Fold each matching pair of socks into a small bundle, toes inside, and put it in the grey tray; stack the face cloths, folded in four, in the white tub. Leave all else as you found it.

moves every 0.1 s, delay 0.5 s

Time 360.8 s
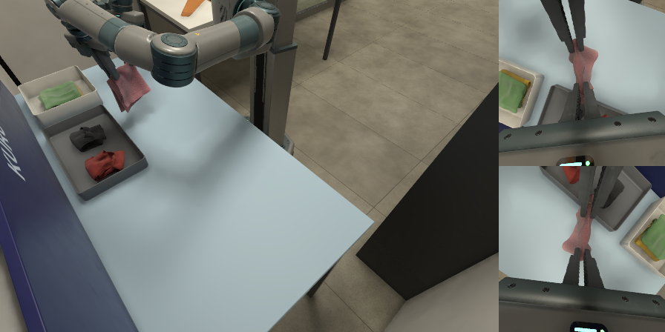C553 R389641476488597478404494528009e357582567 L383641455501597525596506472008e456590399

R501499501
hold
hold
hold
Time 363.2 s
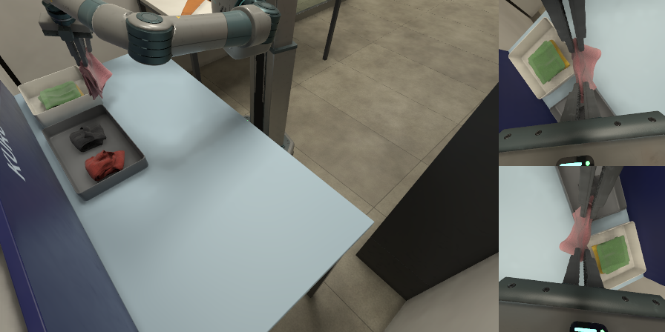C553 R348637488490596472404483476008e351590590 L353637467478596519596517524008e441584412

R457501500498489505500e499509494 L465502503498489504500
R456503498498489505500e499508489 L464503501497489504500
R456505497498490505500 L463504500497489505500
R457506495497490505500 L463505499497489505500
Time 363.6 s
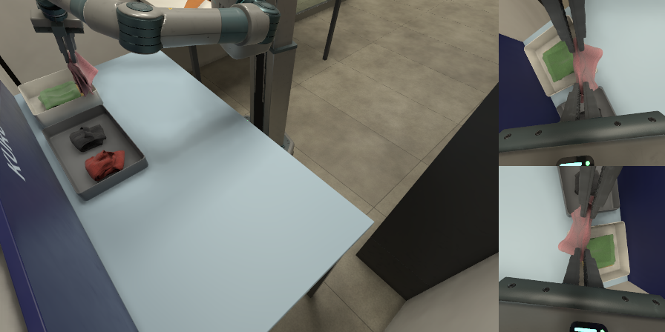C553 R333637491492595470410480461008e351592594 L342637471472595514590521539008e435582420

R458506495497491505500 L464506498497490505500
R460506494497492505500 L466506498497491504500
R464506495498492504500 L468505498497492504500
R467506495498493504500 L472505497498493504500
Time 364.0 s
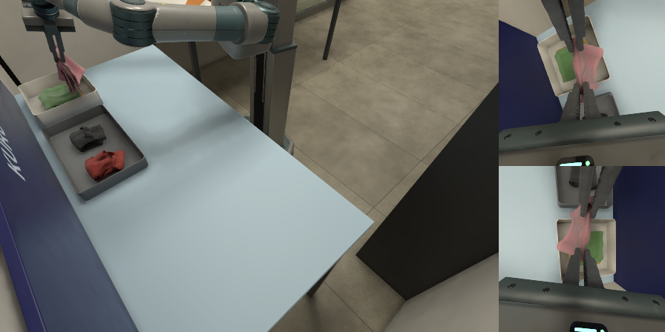C553 R320637491491594467416475451008e351594593 L331637472467594509584525548008e428581427

R473504495498494503500 L476504498498494503500
R478503496498496503500 L482503498498495503500
R487502497499497502500 L489501498
R494501499 L495500499
